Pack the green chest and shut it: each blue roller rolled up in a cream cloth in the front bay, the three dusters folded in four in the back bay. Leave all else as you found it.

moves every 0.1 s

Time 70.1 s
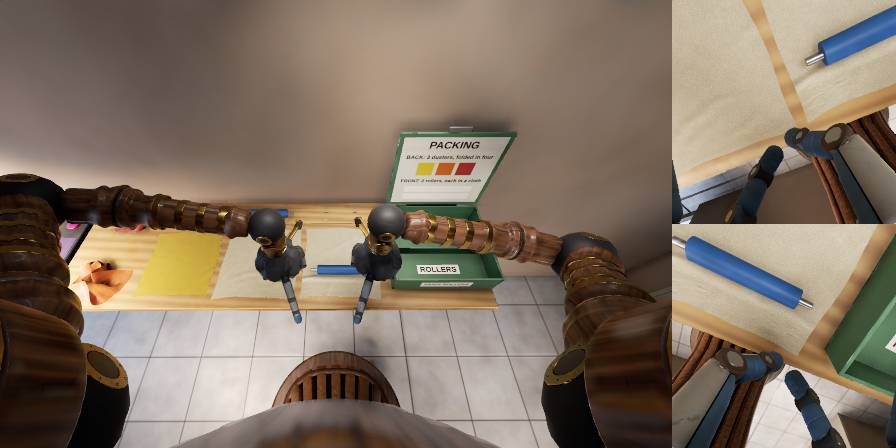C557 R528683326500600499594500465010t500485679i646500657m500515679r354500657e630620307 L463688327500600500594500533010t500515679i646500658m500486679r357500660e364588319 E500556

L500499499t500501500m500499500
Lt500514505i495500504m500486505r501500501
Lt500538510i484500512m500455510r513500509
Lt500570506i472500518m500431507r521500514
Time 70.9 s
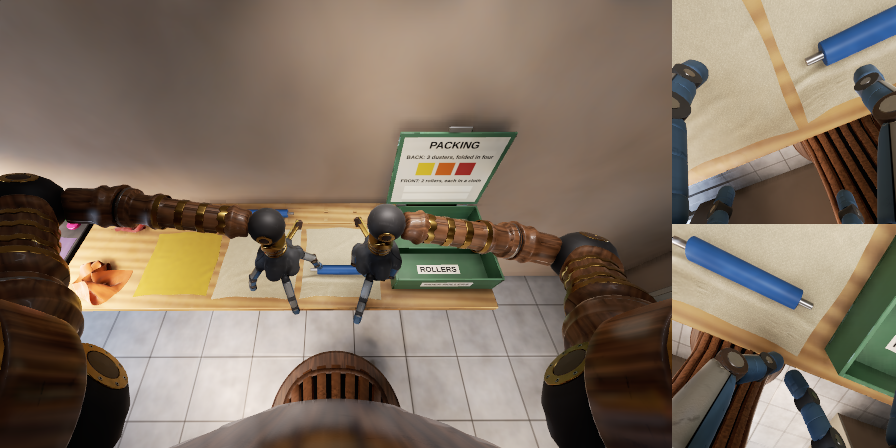C557 R528683326500600500594500465009t500486679i646500657m500515679r354500657e630620307 L463688327500600500594500533196t500608680i611500679m500393680r389500679e364588319 E500556

Lr502500500
Lt500501499i499500500
hold
Rt500499500m500501500
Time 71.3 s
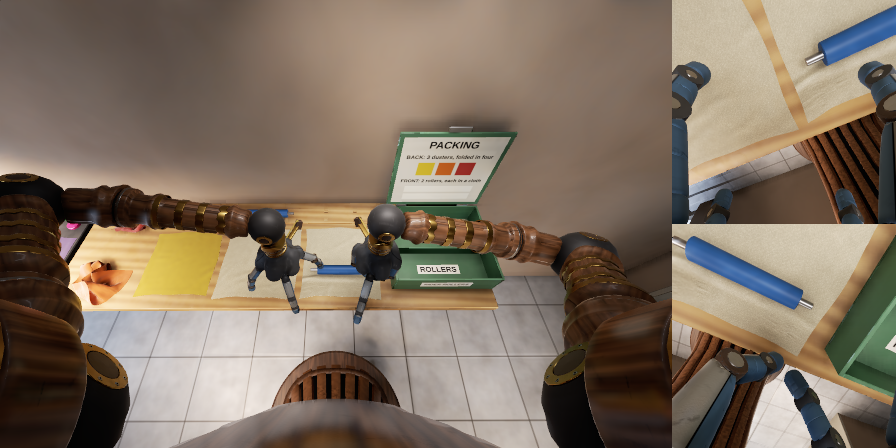C557 R528683326500600500594500465009t500486679i646500657m500515679r354500657e630620307 L463688327500600500594500533196t500610679i609500679m500391679r390500679e364588319 E500556

Rt500486505i495500504m500514505r505500504
Rt500455510i484500512m500545510r516500512
Rt500428505i472500518m500569506r528500518
Rt500425495i470500517m500579495r530500517
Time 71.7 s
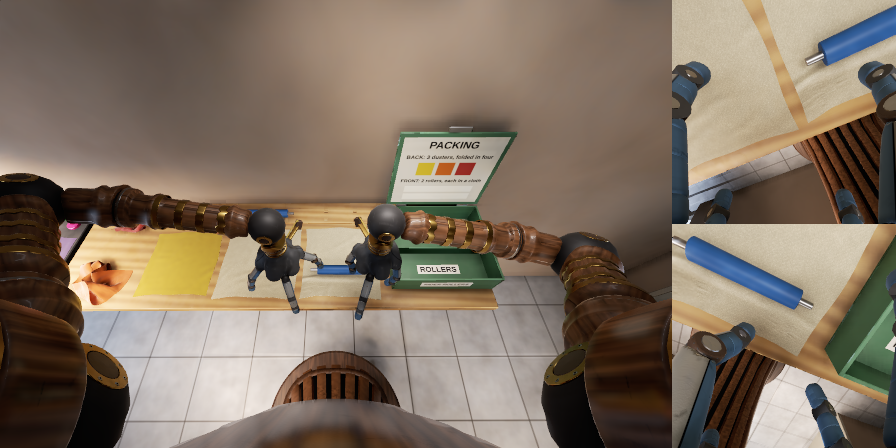C557 R528683326500600500594500465117t500429688i626500671m500565689r374500671e630620307 L463688327500600500594500533196t500610679i609500679m500390679r390500679e364588319 E500556

Rt500449491i478500511r522500511
Rt500474492m500532491
Rt500490497
hold
